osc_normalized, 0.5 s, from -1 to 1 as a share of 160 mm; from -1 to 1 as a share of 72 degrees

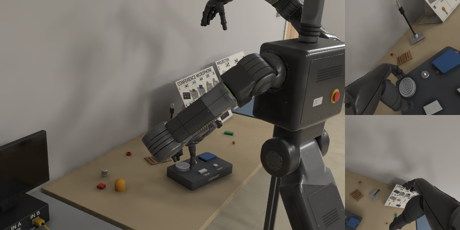R 436 -37 573, 0 0 -100, 100 0 0, 96, tips 15 -12 123, 21 106 124, 4 106 125, -13 107 122, -28 104 102. L 341 173 69, 0 1 -100, -100 -5 0, 68, tips 15 -2 124, 24 -85 125, 7 -84 125, -10 -42 57, -22 -41 52. Base. Camera -694 1148 799, 70 -62 -35, -65 -76 5

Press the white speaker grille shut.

[-0.007, 0.001, 0.003, 0.000, 0.000, 0.000, -1.00, 0.000, 0.000, 0.000, 0.000, 0.000, 0.000, 0.000, 0.000, 0.000, 0.000, 0.000, 0.000, 0.000, 0.000, 0.000, -0.189, -0.011, -0.087, -0.003, 0.000, -0.002, -0.38, 0.000, -0.022, 0.000, 0.000, 0.000, 0.000, 0.000, 0.000, 0.000, 0.001, 0.003, 0.018, 0.006, 0.009, 0.026, 0.000, 0.000, 0.000]
